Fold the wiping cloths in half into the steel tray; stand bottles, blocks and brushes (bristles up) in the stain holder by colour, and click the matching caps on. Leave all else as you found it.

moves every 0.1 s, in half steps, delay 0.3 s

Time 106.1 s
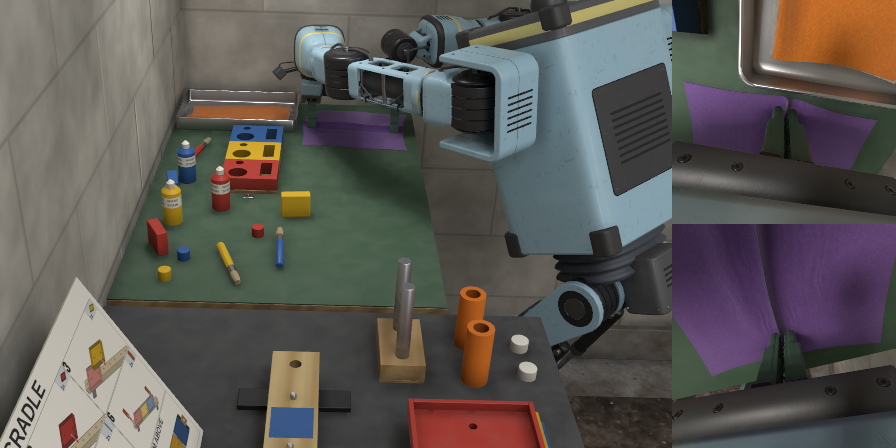C530 R541717757500600500508500600004e615658777 L490717762500600500508500600003e508655687

R500486500 L500484500
R500478500 L500478500502500500500
R500470500502500500500 L498470500504500501500
R500462500504500501500 L498462500504500499500
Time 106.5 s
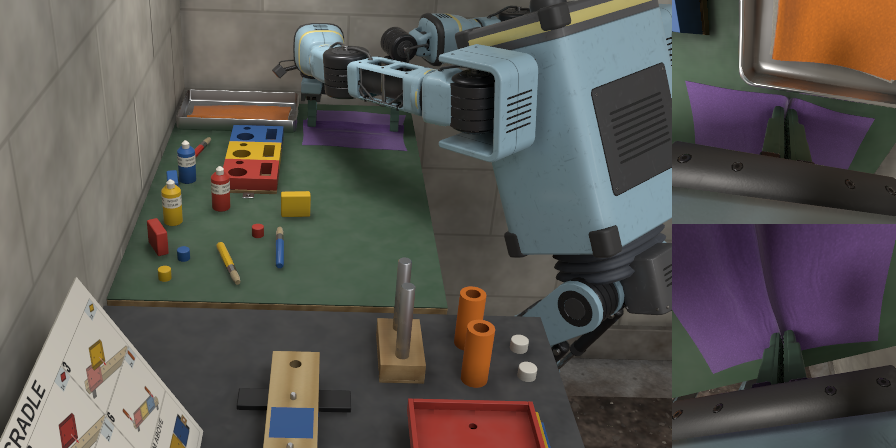C530 R541716757500600500508500600002e615657777 L490716762500600500508500600003e508654687

R500456500504500499500 L500456500504500499500
R500452502506500499500 L500452500506500501500
R500452500506500499500 L500452498506498501500
R500452500506500501500 L500452500504498499500
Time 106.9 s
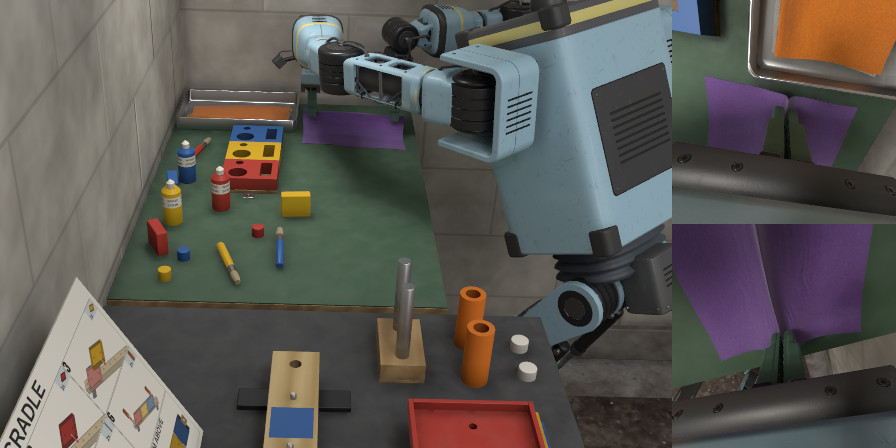C530 R541708757500600502508498600002e615654778 L490708762500600503508497600003e505651685

R500452500504500501500 L500452500504500499500
R500452502504500499500 L500454500504500501500
R500452502506500499500 L500454500506500501500
R498452500506500501500 L498454500506500499500
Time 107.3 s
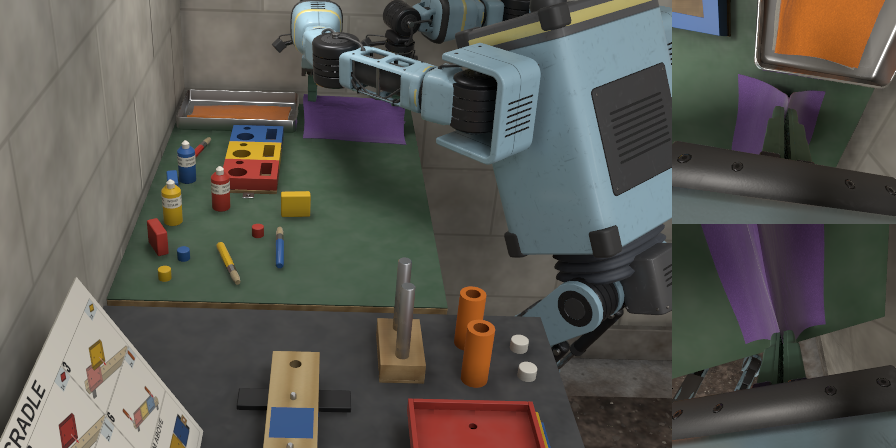C530 R541698757499600506508494599002e614648778 L490698762500600506508494600003e502646682

R500454500504500501500 L498452500506500499500
R497458503504500499500 L497456503
R492462506506500499500 L493462504504500501500
R486468509508500500500 L486470507508500502500
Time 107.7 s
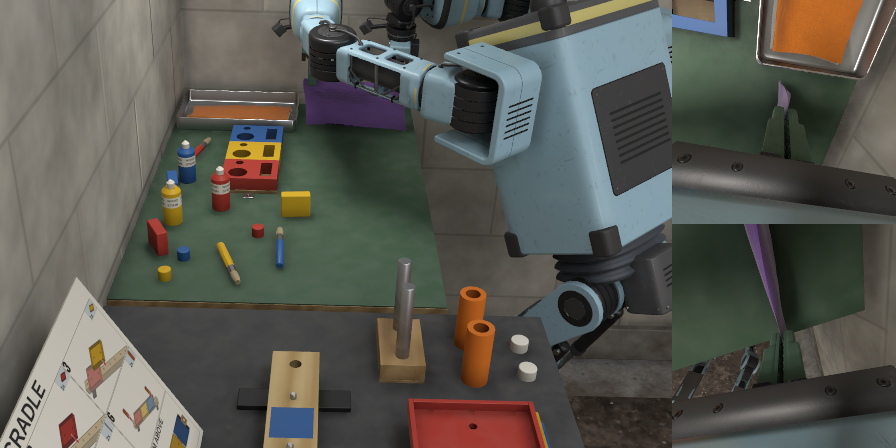C530 R540687757499600510508490599002e613642778 L490687761500599511508489599003e500641679

R479474511512500501500 L479474511513500505500
R472484514514500501500e484466482 L472482516515500508500
R467490519516498502500e477464476 L467490519519498508500
R463494524518498500500 L462496522519498508500
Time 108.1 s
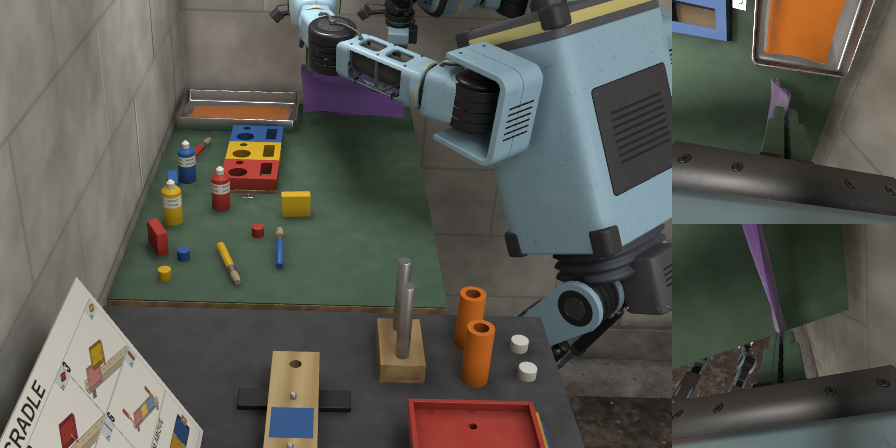C530 R538679759499599515508485599002e611636776 L488679763498599516508485598003e500637678

R459498525518500500500 L460500523519500508500
R460502523516500502500 L458502523519500508500
R460500523516500502500 L458498521519498508500
R460498523518498502500 L460498521519498508500
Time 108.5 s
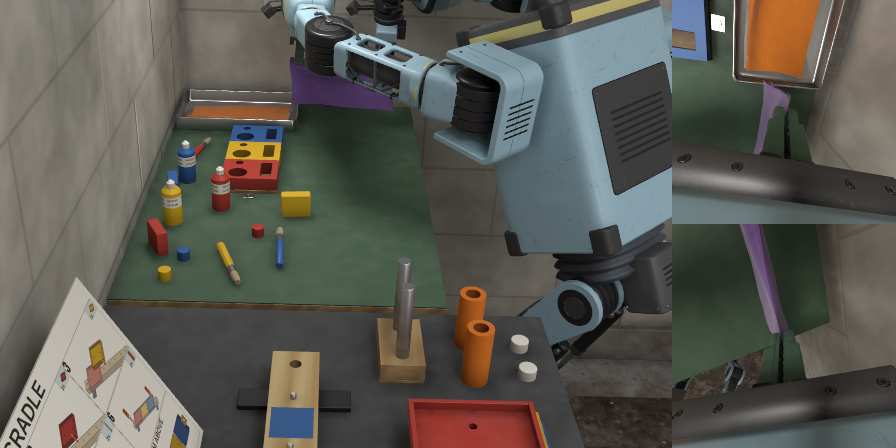C530 R531677763499596527507473596002e606630771 L481677767492596528508472596003e498636676

R460498523518498502500 L460500523519500508500
R459498525518500500500 L458500523519500508500
R457500525516500500500 L458498523520498509500
R460498521516498502500 L458498521519498508500
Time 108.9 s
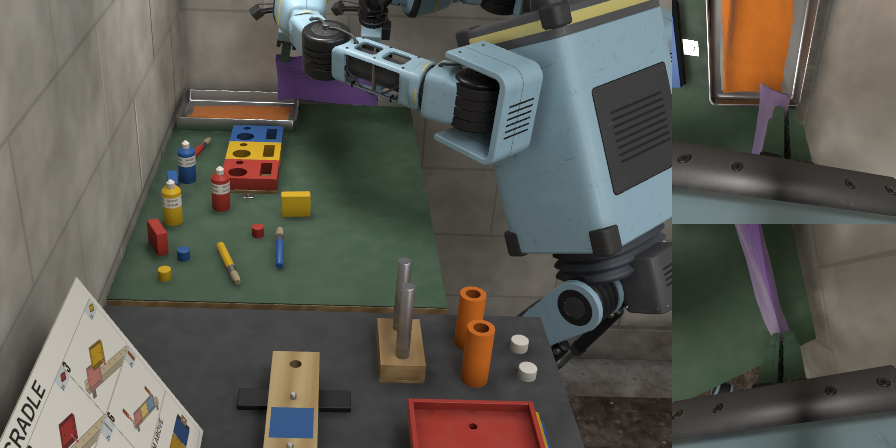C530 R522677769498592539507462592002e599630764 L472677772486590541510460591003e497638675

R462500520516498502500 L462498520517500508500
R471498518512500501500 L474498516513500505500
R481500512508500500500 L481498510509500504500
Re492508490 L490500506505500503500
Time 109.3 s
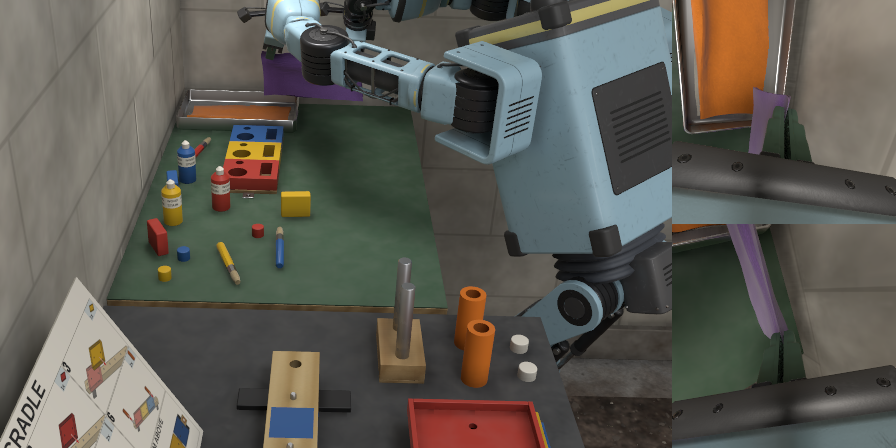C530 R513677774497587550507451587002e592630755 L462677777481583553512448585003e496641674

R498500501502500500500 L496500501
hold
L500498500
hold
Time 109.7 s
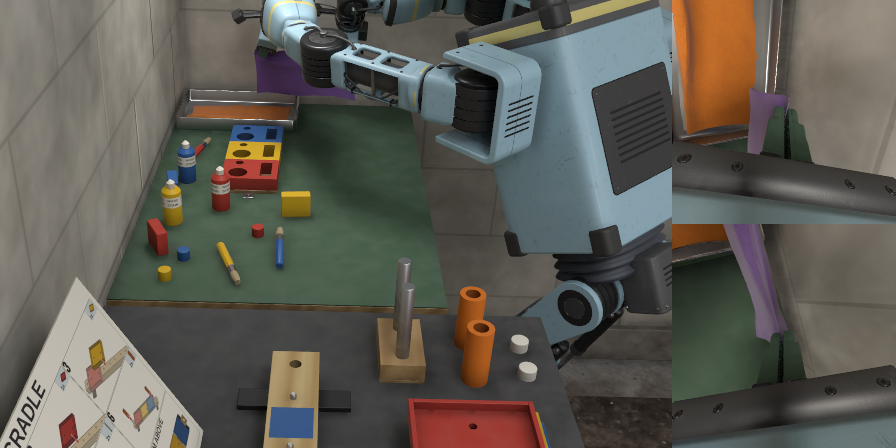C530 R510677776497584554507446584002e588632749 L459677779479579558513444582003e497642674

hold
hold
B503501501
B513506503
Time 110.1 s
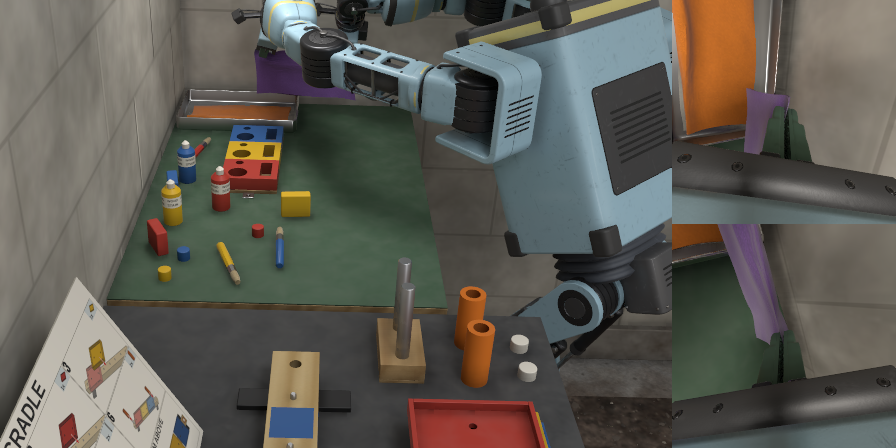C530 R510676776497584554507446584002e588632749 L459676779478579558513444582003e496642674

B527512506
B539518509
B547522512
B550523512
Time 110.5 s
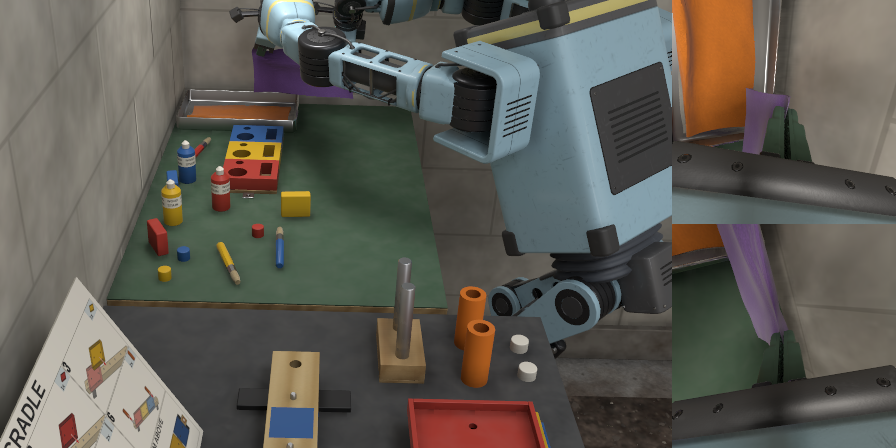C530 R507676776496584554507446584002e586632750 L456675779478578558513444582003e494642675

B546521511
B536517509
B523511506
hold
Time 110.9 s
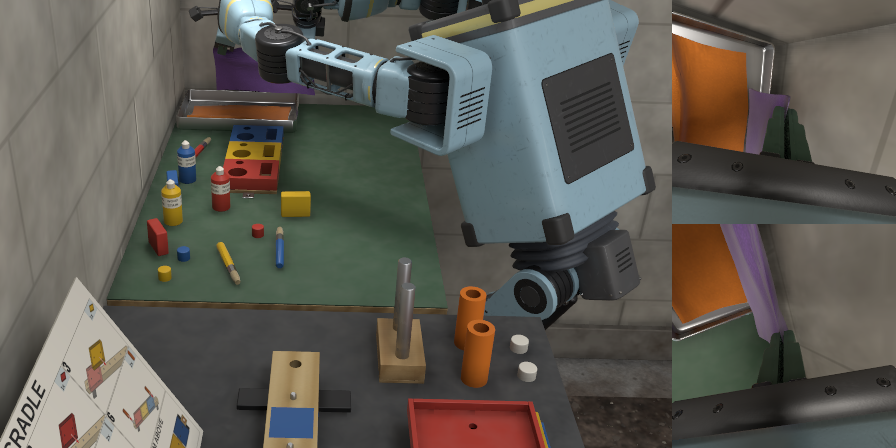C530 R481677782495584554504446584002e563632758 L430677783476579557510444582003e474642679

hold
hold
hold
hold
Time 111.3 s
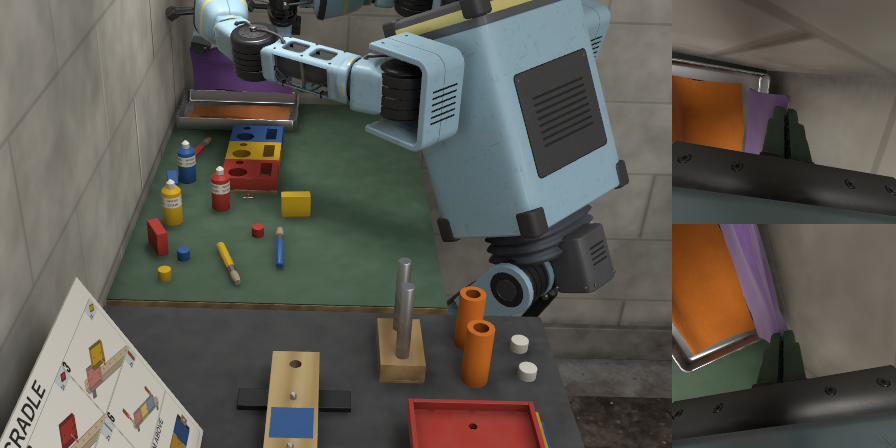C530 R470677784495584554502446584002e550632761 L419677784476579556508444582003e463642681

hold
hold
hold
hold
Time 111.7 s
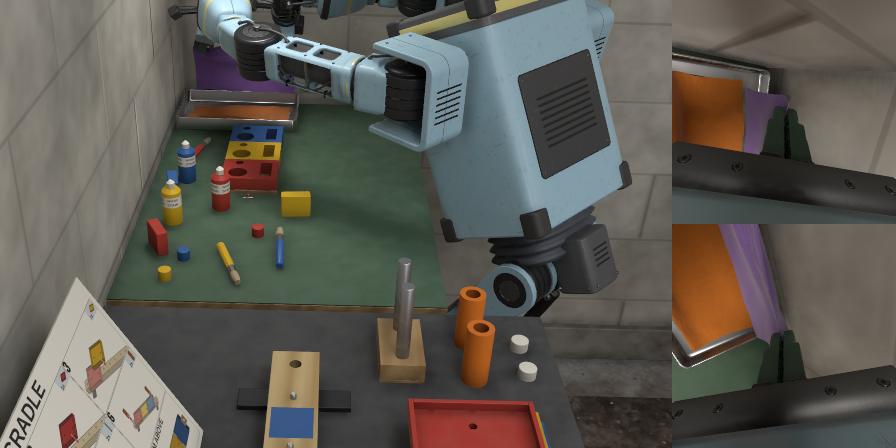C530 R471677784495584554503446584002e551632761 L420677784475579556509444582003e464642681

hold
hold
hold
hold
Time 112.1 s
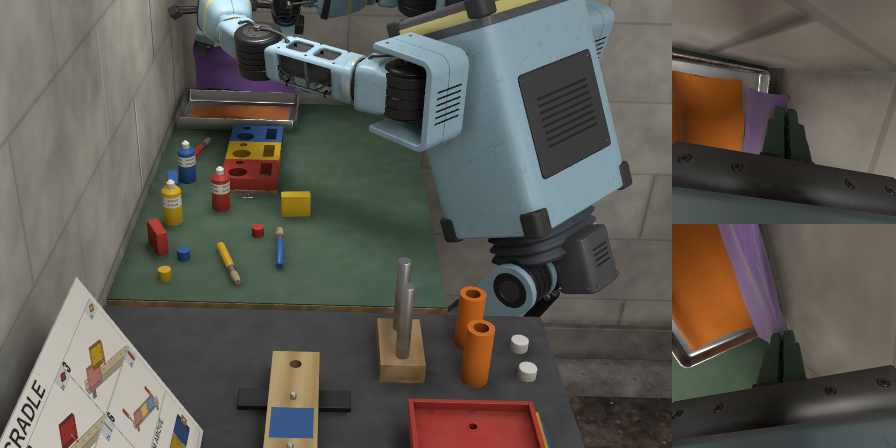C530 R471676784494584554503446584002e551632761 L420677784475579557509444582003e463642681

hold
R500502500 L500502500
R500506500 L500506502
R500512502 L499512504
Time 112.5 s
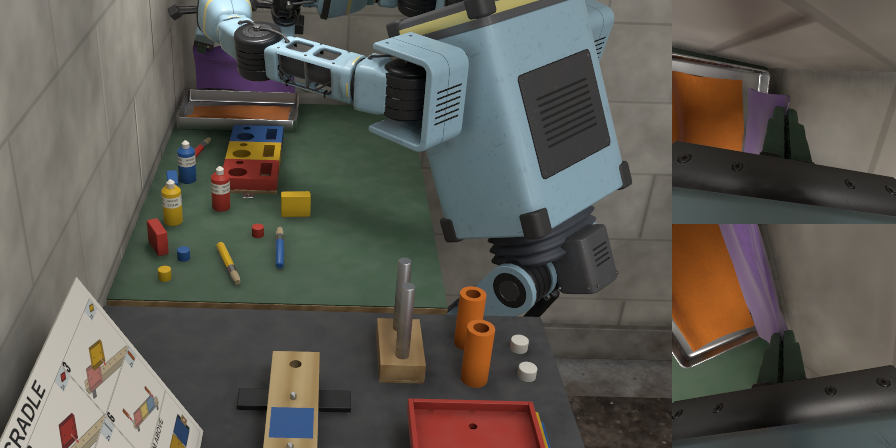C530 R471676784494584554503446584002e551632761 L420677784475579557509444582003e463642681

R499516504 L499516504
R499518504 L499518504
R499518504 L499518506
R499518504 L499520506
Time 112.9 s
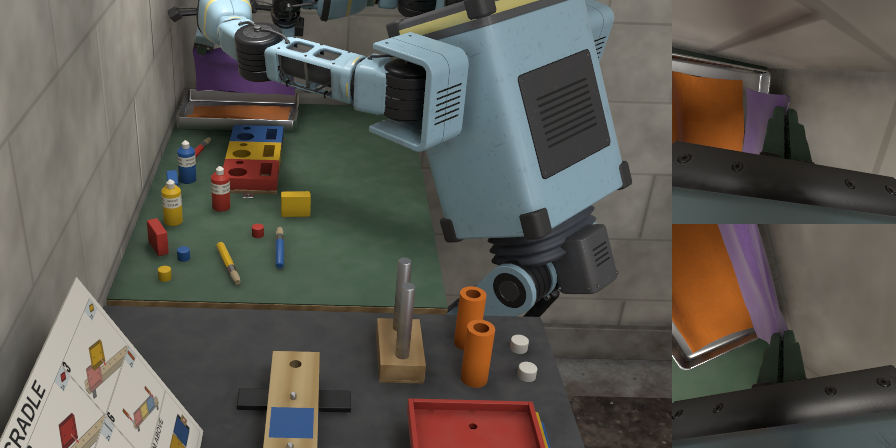C530 R471678784494584554503446584002e551633761 L420678784475579557509444582003e464643682

R499520504 L499520506
R497520503 L499520504
R497520503 L499518504
R499518504 L497518503
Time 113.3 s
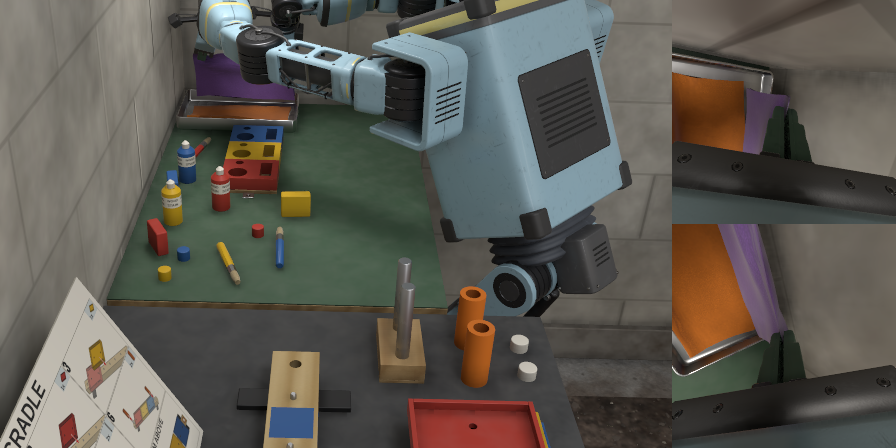C530 R471682785494584554503446584002e550635762 L420682785475579556509444582003e465645683

R499516504 L499516506
R499510504 L501512504
R500506502 L500506502
R500504500 L498502500
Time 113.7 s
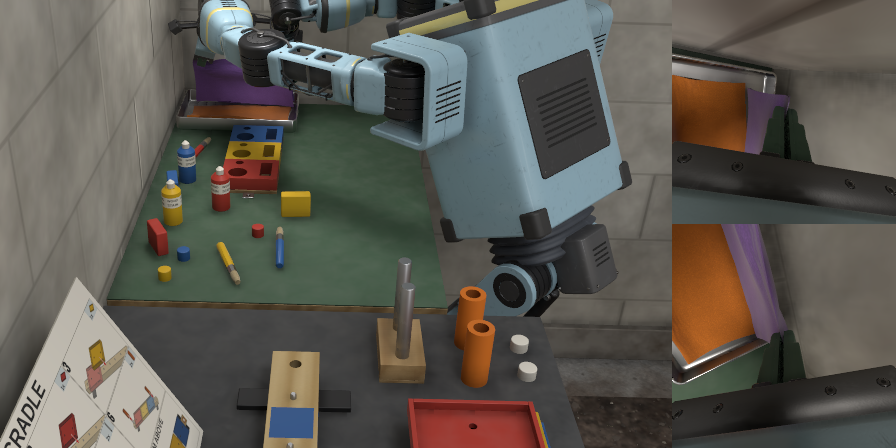C530 R470686786494584554503446584002e550637761 L420687786475579556509444582003e466647684

hold
hold
hold
hold
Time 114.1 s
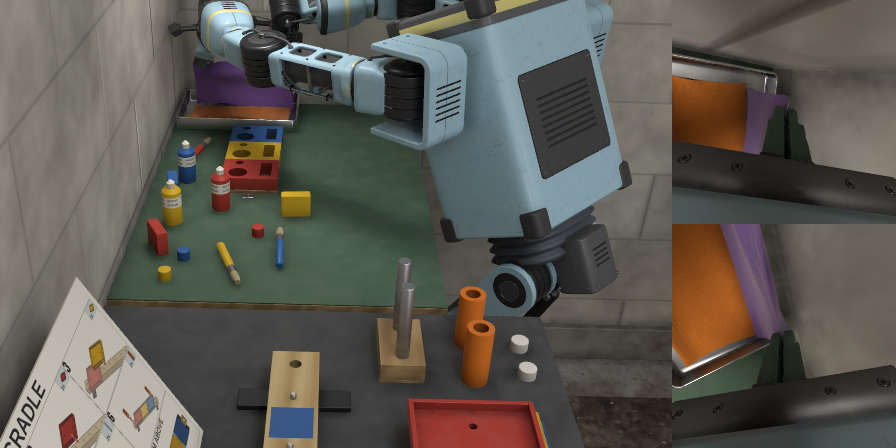C530 R470688786494584554503446584002e550638761 L420688786475579557509444582003e466647685

hold
hold
hold
hold
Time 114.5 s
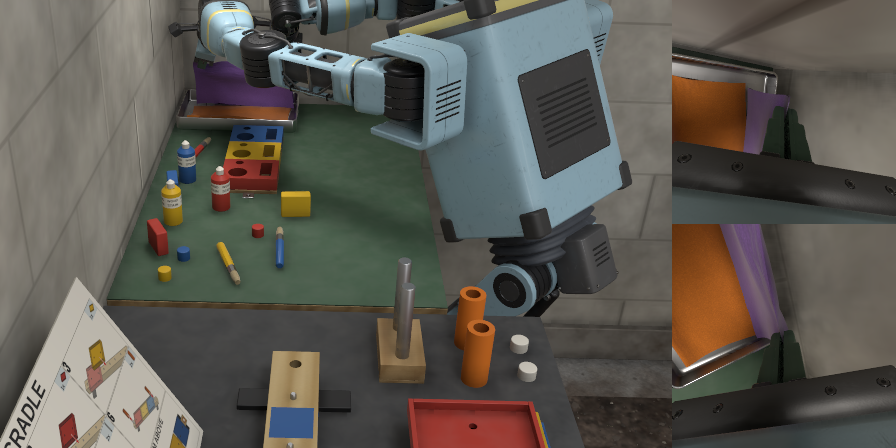C530 R470688786494584554503446584002e550638761 L420688786475579557509444582003e466647685

hold
R501500496 L499502498498500500500
R500500492500498502500 L500502492
R500502484497498503500 L499502485497500497500
R499504479495500503500 L497506477495500497500
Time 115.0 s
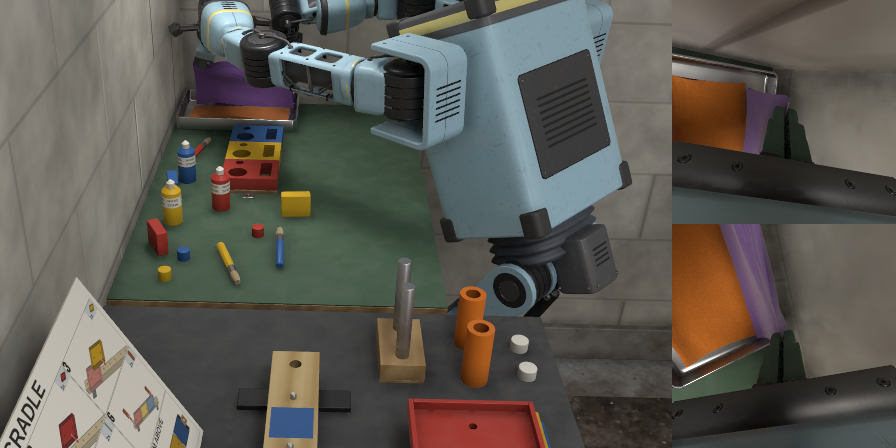C530 R470688786494584554503446584002e550638761 L420688786475579556509444582003e466647685

R498506475495500503500 L498506475495500497500
R498508473495498503500 L498508473495500497500
R498510475496498501500 L498510475493500496500
R499512477496500501500 L498512475495500497500
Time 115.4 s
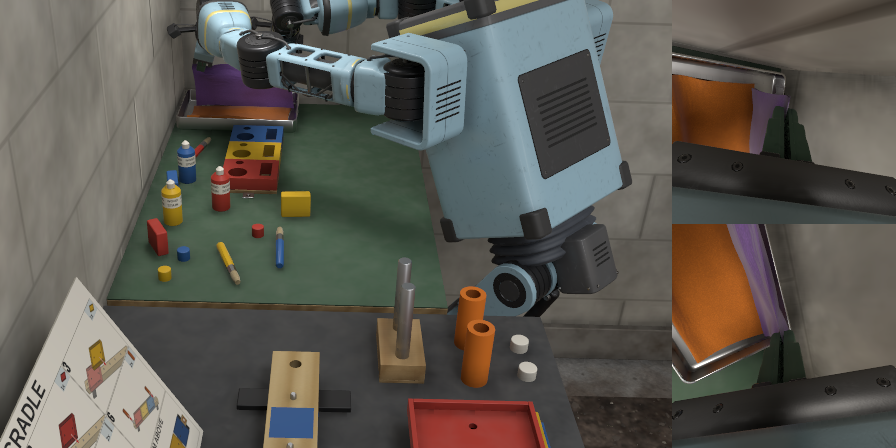C530 R470688782492585552503448586002e551638762 L419689783477581554508446584003e465647683

R498512475496500501500 L499512477495500497500
R497512477496500501500 L498514475495500497500
R499514477496500501500 L499516477495502497500
R499516477498498501500 L499518479497500497500
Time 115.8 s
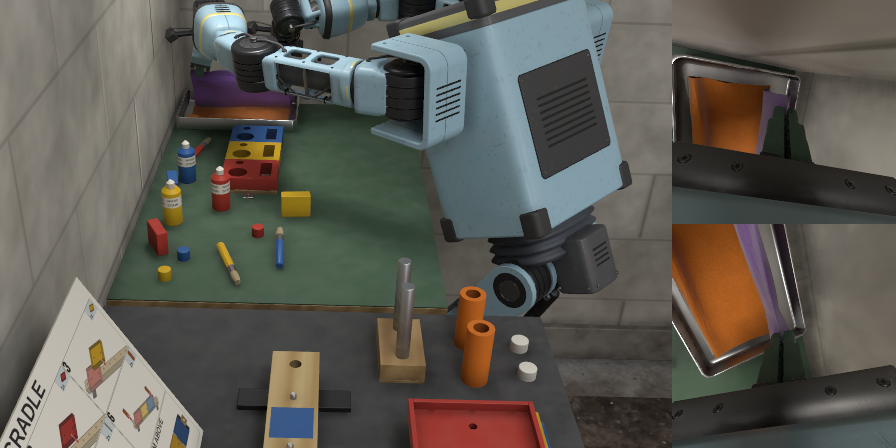C530 R470691777491587549503451587002e550639762 L419691777479584551507450586003e462648679

R499518477498498501500 L499518479497500497500
R499518479496500501500 L499518479495500497500
R498518481496500501500 L498518481
R498520481496500501500 L498518481497500497500
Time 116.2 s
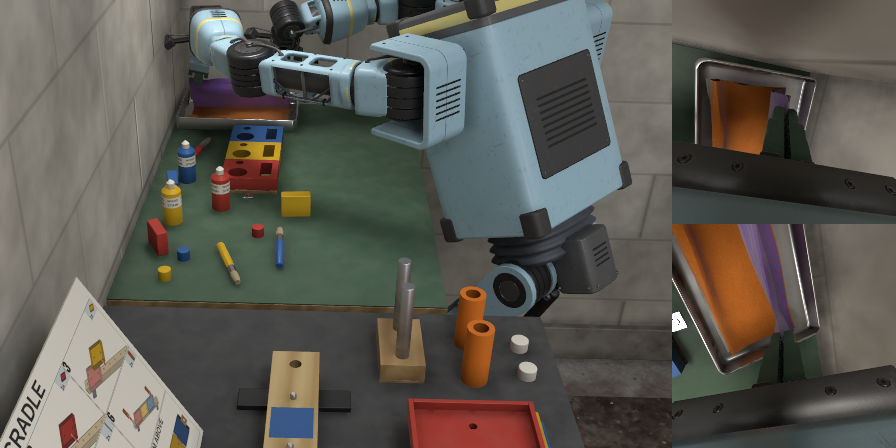C530 R469694772489588547503453588002e550640762 L418694772481586548506452588003e460649676

R500520482496500501500 L498520481495500497500
R500520482 L500520482
R500522484496498501500 L500522484496500499500
R500522484496498501500 L498522483495500497500
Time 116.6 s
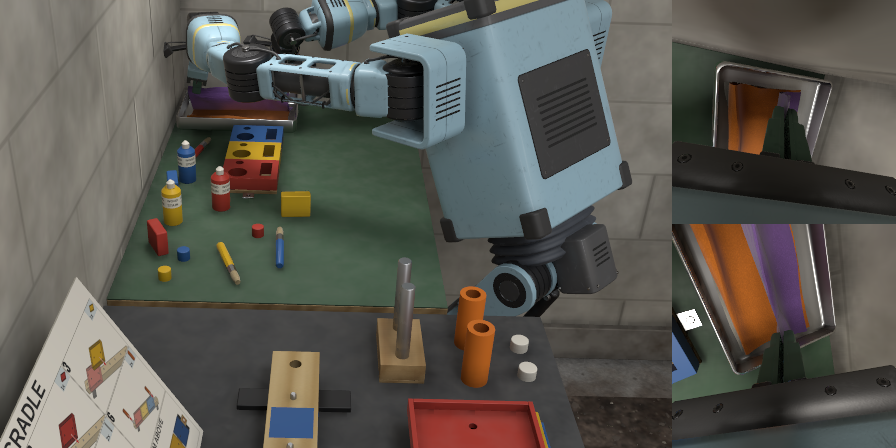C530 R469698767489589544504456590002e550642761 L418698768483588545505455589003e459651673

R501522486496500501500 L499522485495500497500
R499522485496500501500 L501522486495500497500
R499524487496500501500 L501524486495500497500
R501524488496500501500 L499524485495500497500
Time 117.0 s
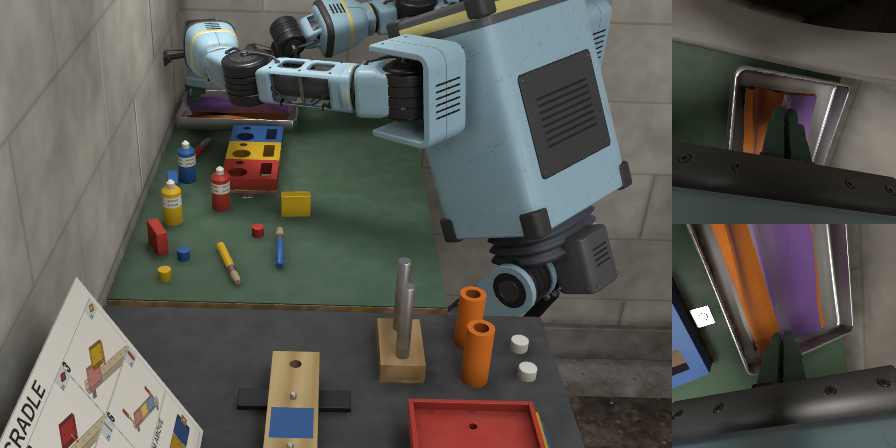C530 R469703764488590541503459591002e549645761 L418703764485590542504458591003e458652671

R500524490494500501500 L498524489492502498500
R500522492 L500522492494500499500
R499518494496498501500 L501518494496500499500
R501510496 L499512494496500499500
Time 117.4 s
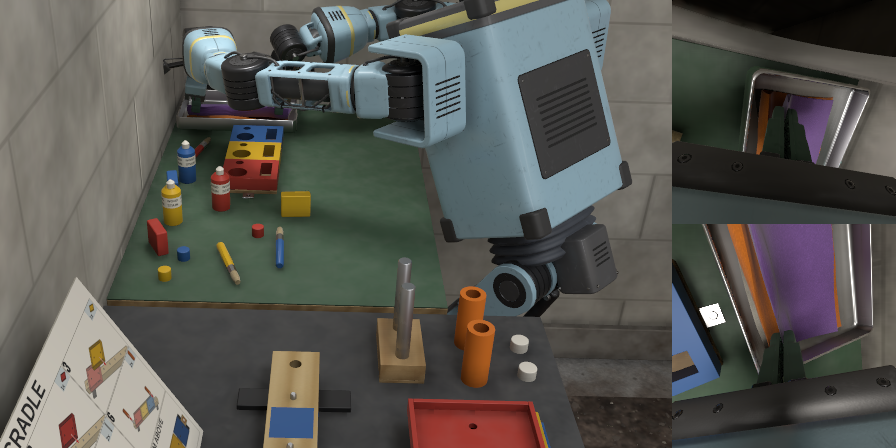C530 R469708761487592538504462592002e549648760 L418708761487592538503462592003e458654670

R500504500498500500500
hold
R500500500
hold
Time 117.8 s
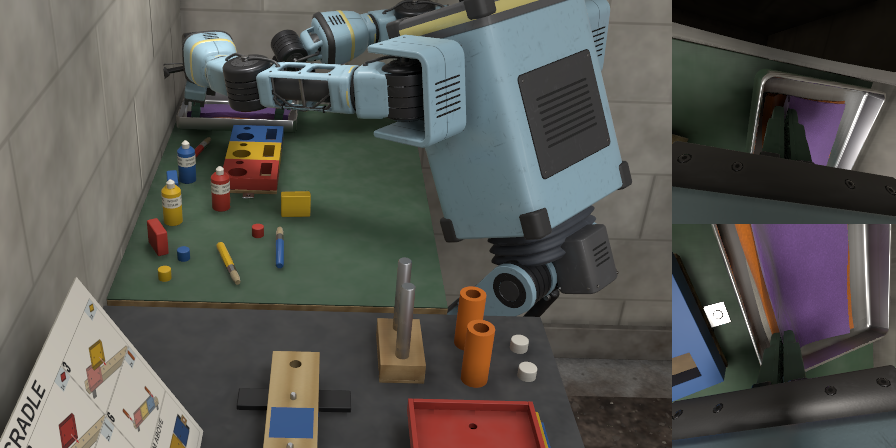C530 R469711760486592536503465593002e550650760 L418711760488593535503465594003e459655671

R500500500500500500516 L500500500500500500515
hold
hold
hold
hold
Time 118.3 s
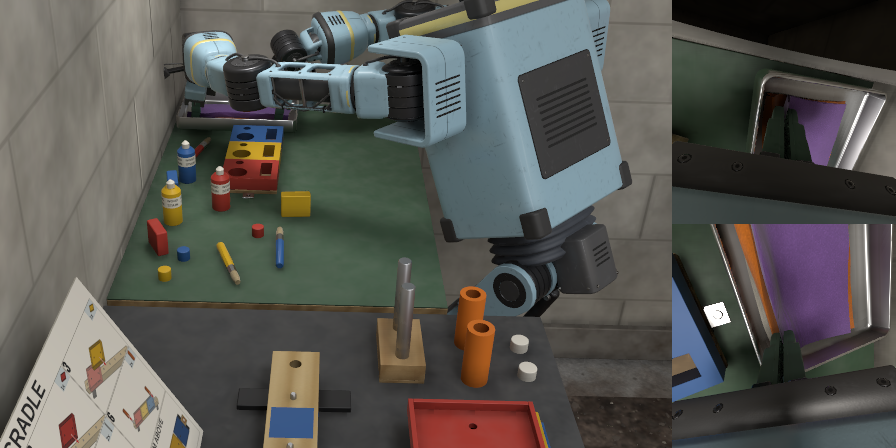C530 R469711760487593535503465594004e549650760 L418711760488593535503465594006e459655672

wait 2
R500496500 L500496500
R500490498 L500492500
R502486499 L500486498
R503482497 L501482496
R501476496 L501474496
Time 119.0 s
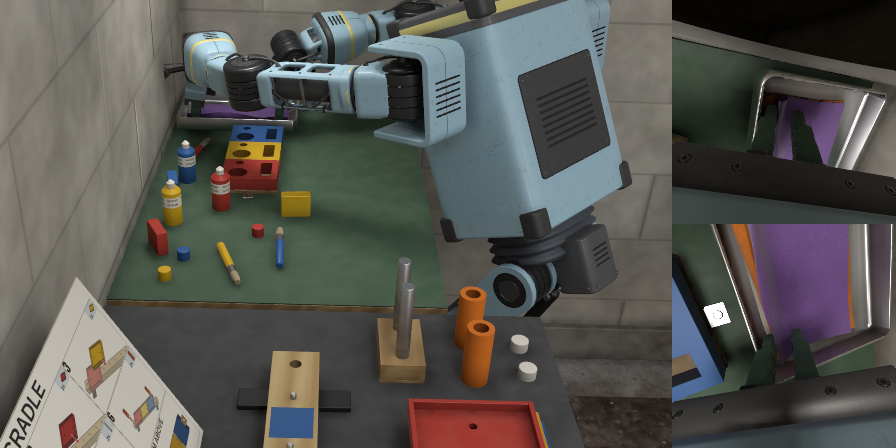C530 R469711760487593535503465594018e549650760 L418711760488593535503465594018e459655672

R501470494500500500536 L501468496500500500536
R501462494 L501462494
R502454492 L502458492
R504450491 L502450490
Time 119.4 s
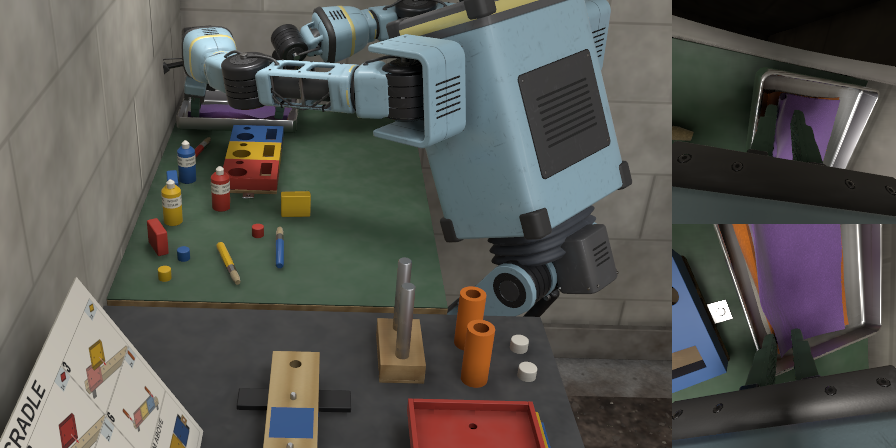C530 R469707759487593535503465594018e550647761 L418707759488593535503465594018e458653670

R504448491 L504446491
R502448490 L504446491
R502450490 L504450491
R502458492 L502460492
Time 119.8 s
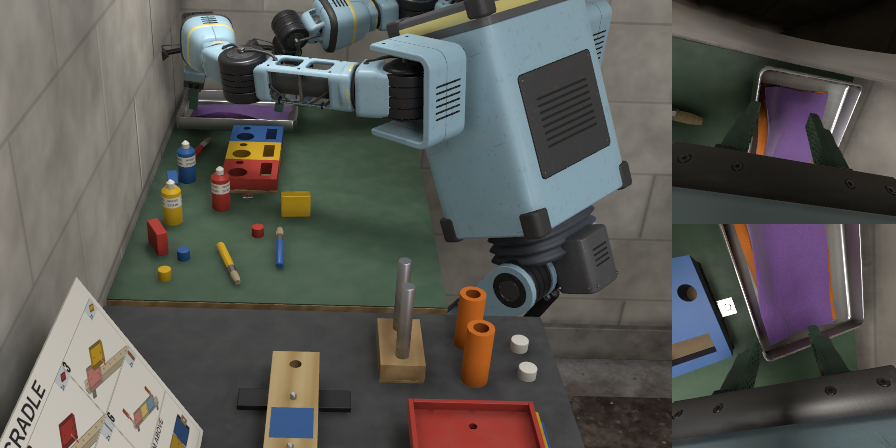C530 R470698757487593535503465594054e550642762 L419698758488593535503465594054e457649668

R503470495 L501470496
R500484498 L500484498
R500494500
hold
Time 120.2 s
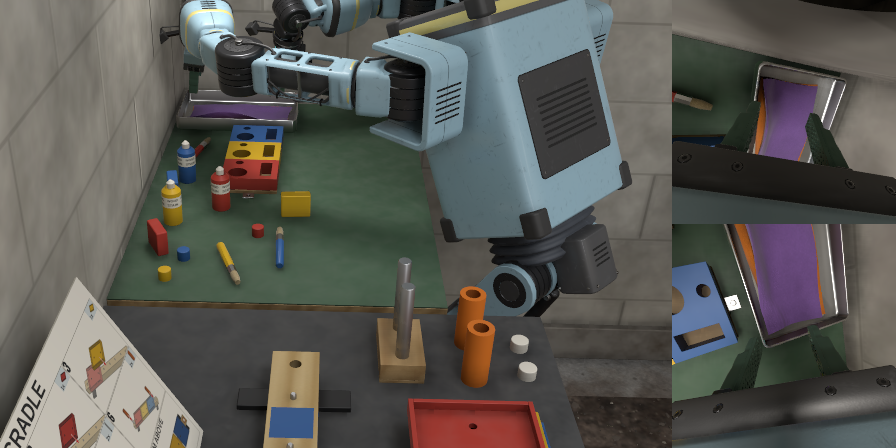C530 R470687755487593535503465594054e550636761 L420687756488593535503465594054e456644665

R500502500
hold
hold
hold
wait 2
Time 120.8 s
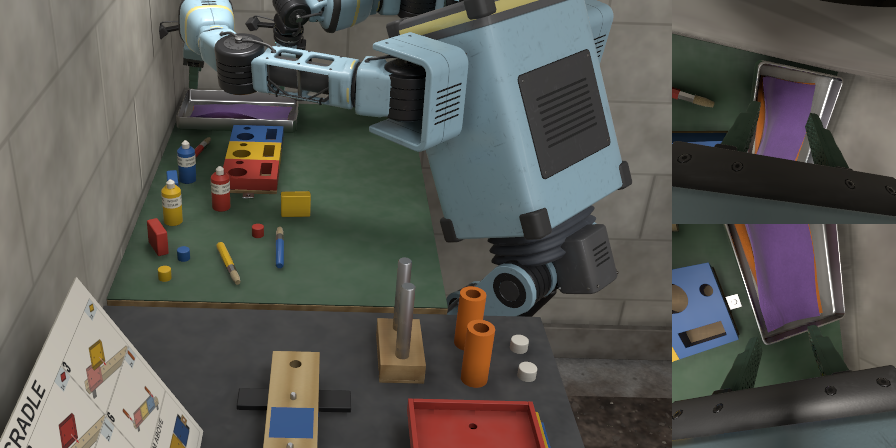C530 R470685755487593535503465594054e550635761 L420685756488593535503465594054e455643665

B499498501
B499491504
B498482509
R503500505 L503498503500500500500 B497476512
B497475512
B497479510
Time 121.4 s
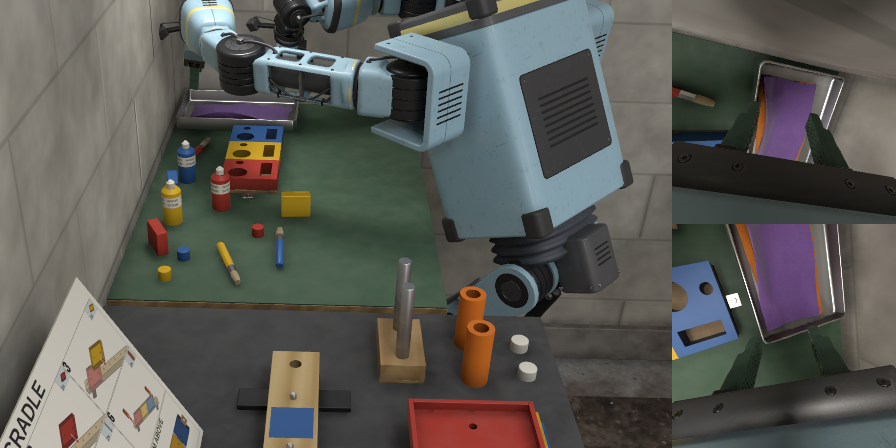C530 R471685755487593535502465594054e551635762 L420685755488593535502465594054e457643665

B498487507
hold
hold
hold
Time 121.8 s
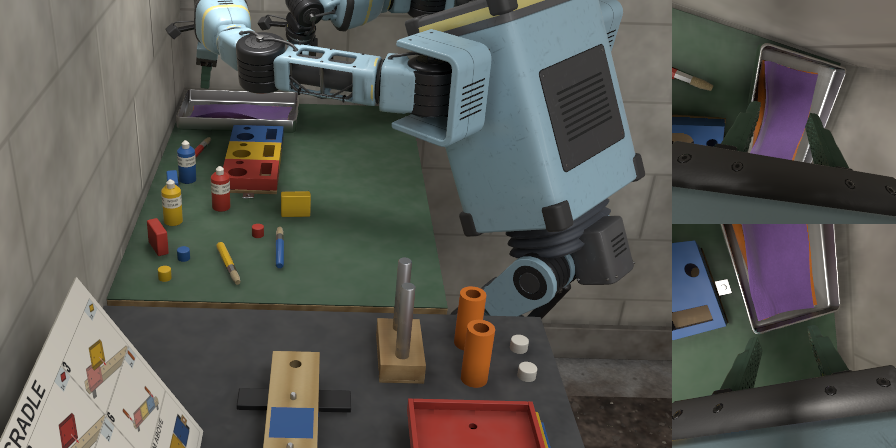C530 R477685758485593535499465594054e556635767 L426685756486593534499465594054e465643667

hold
hold
hold
hold
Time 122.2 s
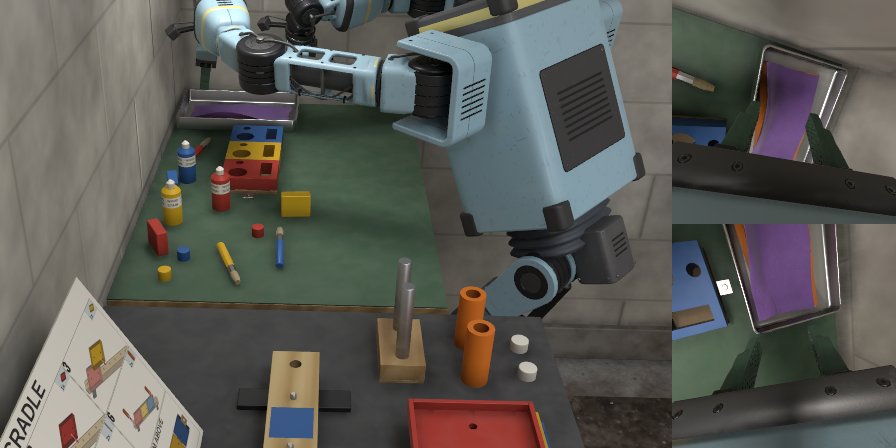C530 R476685757485593535499465594054e556635767 L426685755486593534499465594054e466643667

R506500493498500500500 L503500488498500501508
R514500485496502501500 L506500473
R527498472493504503500 L510500449493500503500
R537500457491504504500 L515500429491500504500
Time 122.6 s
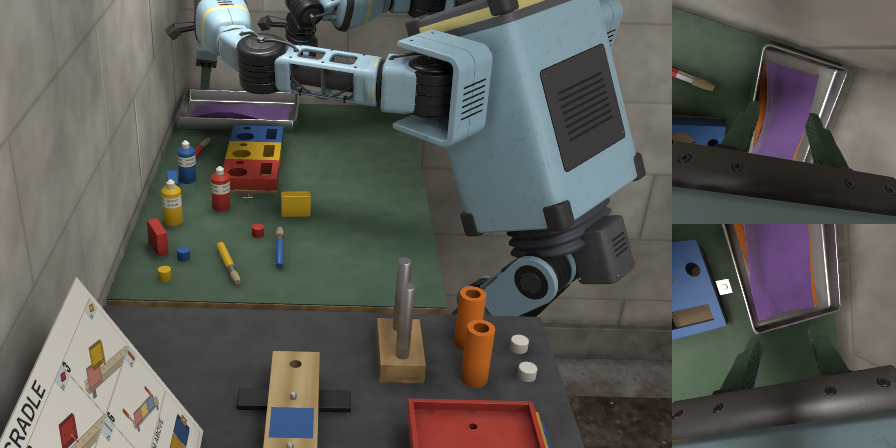C530 R477685757485593534499465594054e556635767 L426685755486593534499465594054e466643667

R543500450490504506500 L517498418488500505500
R545500449488506505500 L519500412488500505500
R547498447487506503500 L519500412488500505500
R547498447487504503500 L519500412486498505500
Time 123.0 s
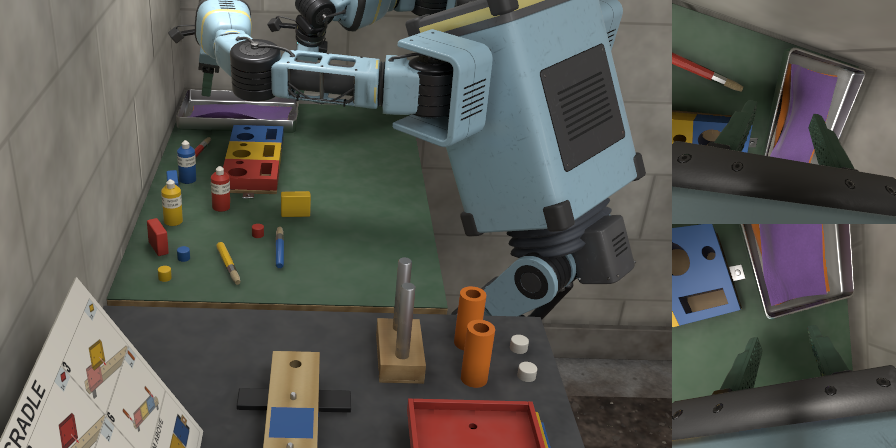C530 R483685750484594530502470595054e558635771 L428685743483594529500470595062e463643657

R545498449486504505500 L519498412486498505500
R545500449488506505500 L518498414486500505500
R547500449489506504500 L519498412486500505500
R545498447487504503500 L519498412488500505500
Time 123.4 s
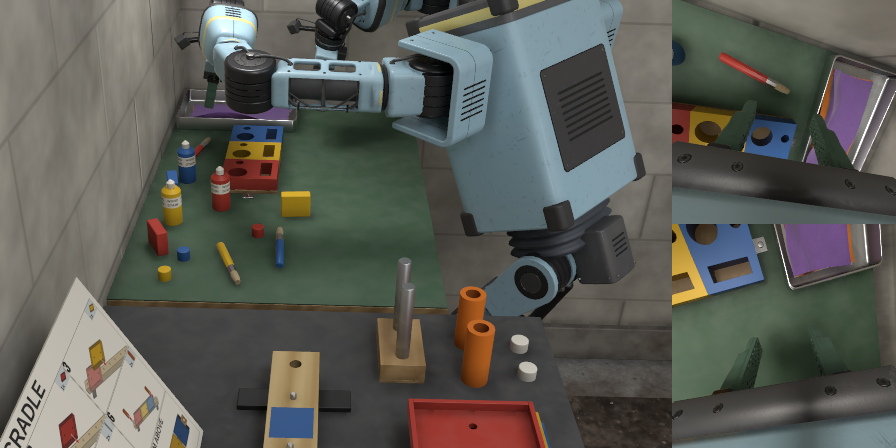C530 R493685739481596522506479598054e561635777 L432685724479596520500479598062e462642640

R545498447487504503500 L519500412488500505500
R545500449489504504500 L518500414486500505500
R545500449488506505500 L516500413486500505500
R543498448486506505500 L516500413486498505500
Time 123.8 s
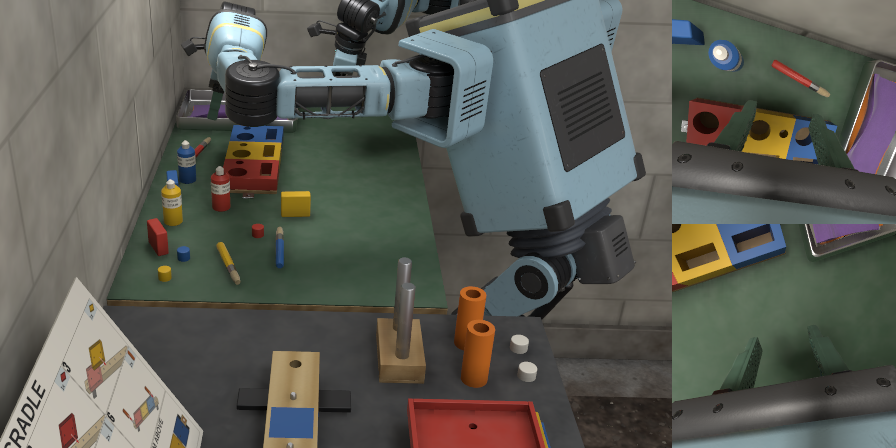C530 R503685727478597514511489599054e563637780 L436685705474596512501488599062e464642624

R540500452489504502500 L514504413489498504500
R535502455494502501500 L512508414493500503500
R529502457 L508514414
R524502458498500501500 L504518415
